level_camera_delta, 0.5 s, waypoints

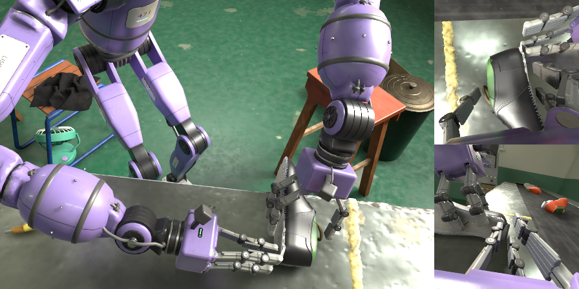R 95 673 311, 97 22 -10, -11 5 -99, 18. L 170 691 378, -25 90 -37, -97 -23 11, 114. Camera 730, 0 75 66, 100 0 0

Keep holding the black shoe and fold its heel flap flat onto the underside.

R442470510500500500500 L515439523
